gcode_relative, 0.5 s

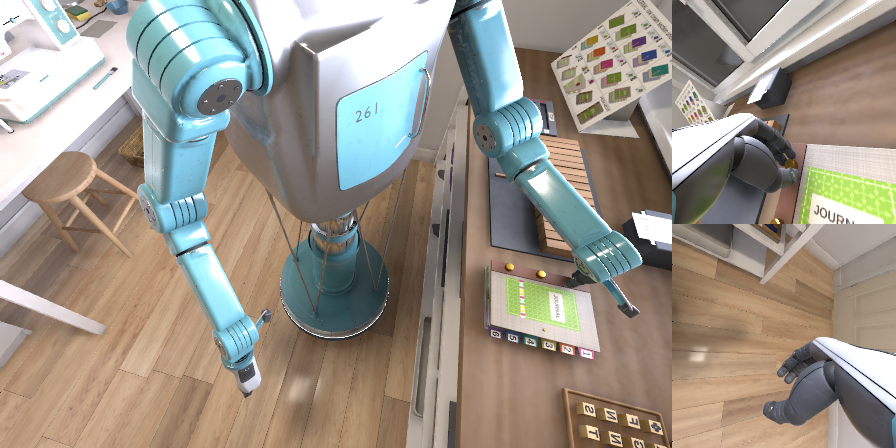R 145 -444 619, -51 -21 -84, 86 -24 -46, 40, tips 15 19 125, 21 74 125, 4 75 126. L 553 238 811, 0 0 -100, -20 -98 0, 13, tips 15 -33 124, 24 -60 126, 6 -61 126. Base. Camera 396 -347 1464, -41 37 -84, 67 74 0

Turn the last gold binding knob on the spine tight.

T1 G91 G1 X0.0 Y0.0 Z0.0 A0.0 B0.0 C0.0 S40.5
T2 G91 G1 X-0.5 Y1.1 Z-0.4 A-0.1 B0.0 C-29.4 S0.0
T2 M100 (thumb) 1.3 -11.3 -2.9
T2 M100 (index) -0.8 2.1 -1.7
T2 M100 (middle) 0.1 0.8 -2.2
